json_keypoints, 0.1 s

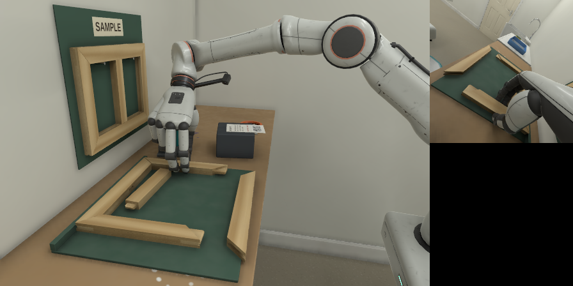R 694 -6 828, -1 2 -100, -12 99 2, 28, tips 22 41 177, 34 91 178, 9 91 178, -14 61 80, -31 60 72. Base. Camera 399 649 1148, 29 -89 -35, -95 -31 2
{"arm": {"points": [695.6, -8.9, 948.1, 696.8, -30.2, 827.6, 690.9, 17.8, 828.8], "thumb": [21.6, 41.1, 176.7], "index": [34.3, 90.5, 178.3], "middle": [9.5, 90.9, 177.9], "ring": [-14.3, 61.2, 79.7], "little": [-31.3, 59.7, 71.9]}, "base": [0.0, 0.0, 0.000]}

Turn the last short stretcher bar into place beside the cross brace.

{"arm": {"points": [695.1, -6.9, 947.3, 695.6, -21.0, 827.0, 691.5, 12.3, 827.7], "thumb": [23.5, 64.0, 170.2], "index": [32.5, 79.7, 175.3], "middle": [8.7, 80.2, 174.1], "ring": [-14.6, 60.9, 79.9], "little": [-30.7, 59.7, 71.8]}}
